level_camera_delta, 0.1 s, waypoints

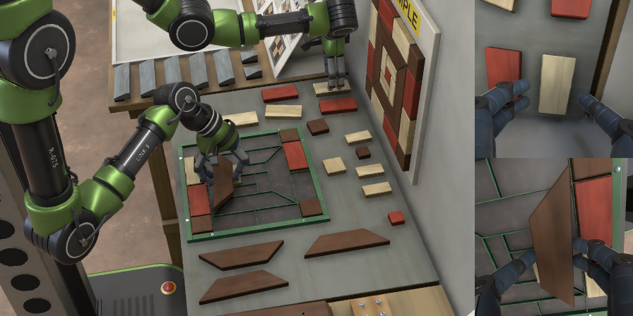R -114 1054 1040, 1 100 -1, -100 1 -4, 40, tips 0 -29 145, 12 28 147, -12 28 147. L 164 1059 1386, 0 100 0, -13 0 99, 56, tips 0 37 146, 12 -36 146, -12 -36 147. Base. Camera 1107, -5 69 72, 100 8 0

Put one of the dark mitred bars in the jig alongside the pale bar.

R484504516502490501486t500509498i500492498m500494499 L500499501500500500501t500501500i500501500m500500500 B500500500
